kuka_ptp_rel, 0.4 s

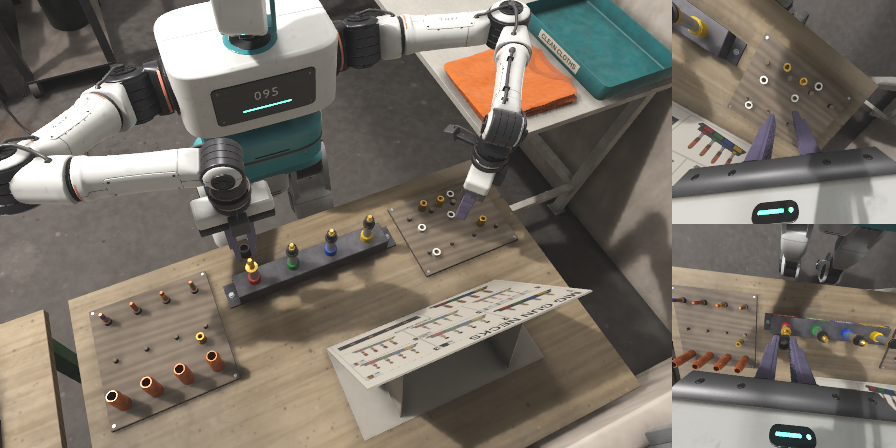R joints 115 38 -96 116 -68 90 -103, 369 -127 173, 0 -1 -100, 0 100 -1, 19. L joints 113 74 -110 113 97 -90 82, 396 366 97, 0 -1 -100, -70 72 0, 32. Torso joints 353. Base. Camera 831 -149 991, -47 22 -85, 37 93 3

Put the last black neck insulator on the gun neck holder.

R: PTP_REL {A1 -0.63, A2 -0.92, A3 -0.29, A4 0.05, A5 -0.67, A6 -0.75, A7 0.80}
R: GRIP(0.0)
L: PTP_REL {A1 0.26, A2 3.25, A3 -4.80, A4 -7.52, A5 -2.20, A6 2.84, A7 14.67}
